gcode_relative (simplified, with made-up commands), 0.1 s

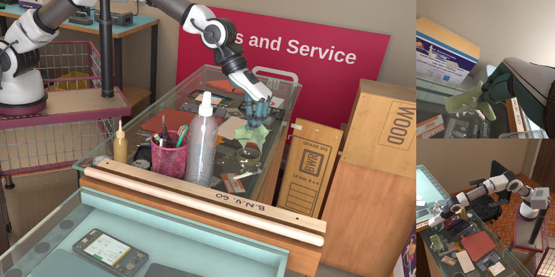R 890 427 1029, 5 2 -100, 87 48 5, 0, tips 15 40 126, 22 52 126, 4 48 127, -13 47 121. Camera 1604 -86 1441, -77 42 -48, 43 90 10

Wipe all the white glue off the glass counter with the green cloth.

G91 G1 X2.2 Y-1.3 Z-7.7 A-0.4 B-0.3 C0.0 S0.0
